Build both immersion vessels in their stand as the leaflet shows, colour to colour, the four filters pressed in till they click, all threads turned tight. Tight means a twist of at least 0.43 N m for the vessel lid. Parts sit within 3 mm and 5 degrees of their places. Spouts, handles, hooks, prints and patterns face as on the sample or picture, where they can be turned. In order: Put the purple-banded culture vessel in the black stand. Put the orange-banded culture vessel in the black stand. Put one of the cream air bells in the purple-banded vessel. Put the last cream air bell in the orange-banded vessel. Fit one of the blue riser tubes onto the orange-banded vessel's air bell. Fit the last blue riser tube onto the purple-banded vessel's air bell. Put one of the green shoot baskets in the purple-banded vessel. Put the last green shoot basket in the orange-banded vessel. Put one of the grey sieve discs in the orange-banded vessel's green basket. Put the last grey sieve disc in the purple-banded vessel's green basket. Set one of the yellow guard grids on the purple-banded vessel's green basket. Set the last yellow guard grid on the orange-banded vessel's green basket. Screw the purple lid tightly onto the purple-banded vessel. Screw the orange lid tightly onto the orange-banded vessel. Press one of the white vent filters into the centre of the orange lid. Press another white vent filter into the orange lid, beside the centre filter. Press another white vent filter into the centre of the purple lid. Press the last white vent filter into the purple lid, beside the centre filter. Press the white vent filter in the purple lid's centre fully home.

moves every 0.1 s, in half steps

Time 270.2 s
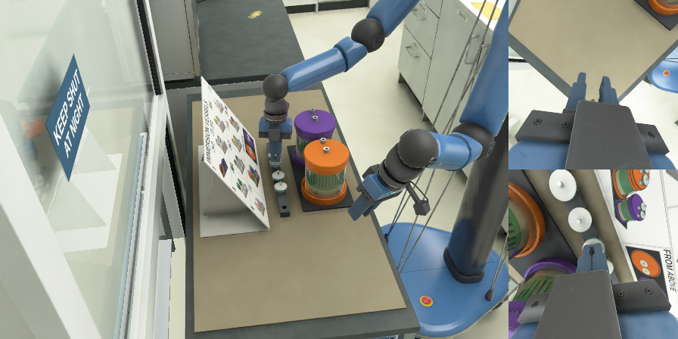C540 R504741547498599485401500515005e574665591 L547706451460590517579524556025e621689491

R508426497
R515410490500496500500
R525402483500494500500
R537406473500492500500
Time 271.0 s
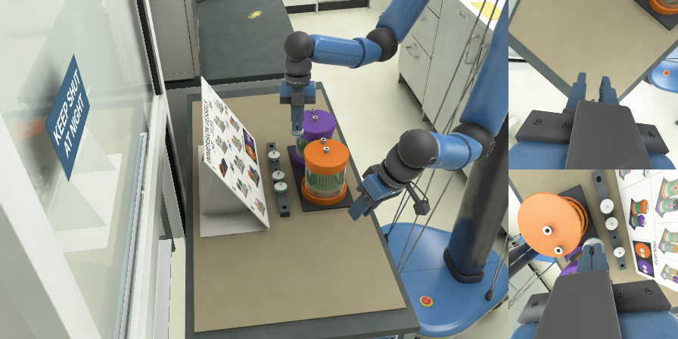C540 R519706535498599484400499507005e583671587 L547706451460590517579524556025e621689491

R579466442499490498500
R578488443499490498500
R570508450500492500500
R547518465500494500500
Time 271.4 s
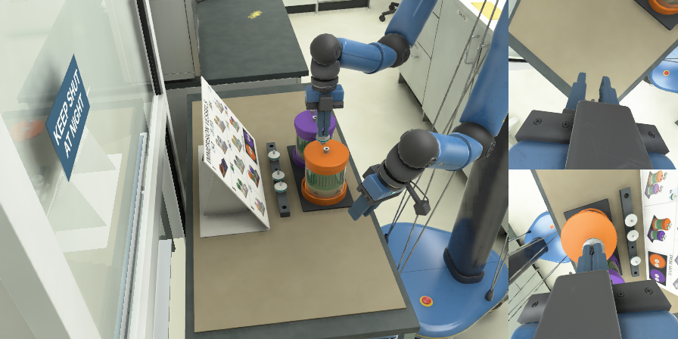C540 R535703523499599484400499500005e591673582 L547706451460590517579524556025e621689491

R522520483499496498500
R508516494
hold
hold
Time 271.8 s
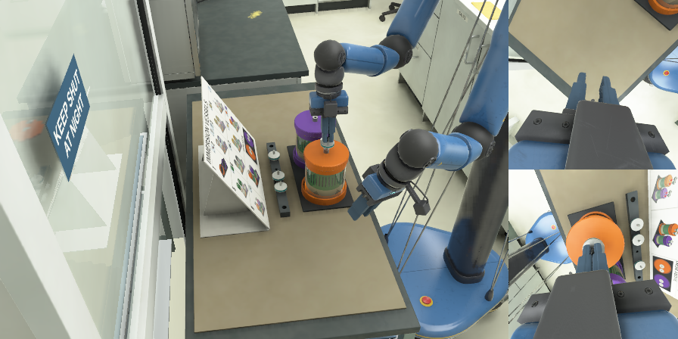C540 R538706520501599484400500498005e592674582 L547706451460590517579524556025e621689491

hold
R500498510
R501500517
R499502518
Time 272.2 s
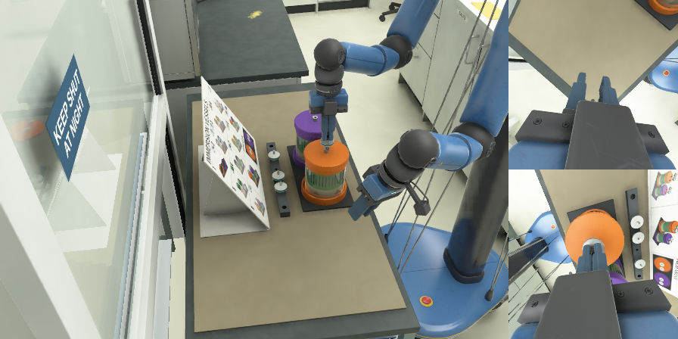C540 R538706522500599484400500498005e593675583 L547706450460590517579524556025e621689491

R500504516503500500500
R501508507
R501510502
R500512500
